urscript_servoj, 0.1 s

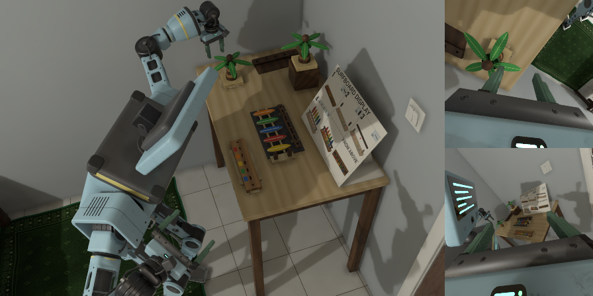R joints 48 70 29 125 -40 61 0, 361 -278 436, 33 94 -7, 86 -33 -39, 110. L joints 99 134 -64 88 -76 101 -82, 75 731 240, 1 0 -100, -64 -77 -1, 60. Torso joints 386. Base. Camera 695 -772 1379, -27 61 -74, 95 29 -10
servoj([0.8315, 1.2167, 0.5003, 2.1730, -0.6998, 1.0694, 0.0027]) # right
rq_move(0) # right
servoj([1.7303, 2.3452, -1.1256, 1.5316, -1.3296, 1.7661, -1.4258]) # left
rq_move(116) # left
set_torso([0.386])
set_base([0.000, 0.000, 0.0000])

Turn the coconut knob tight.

halt
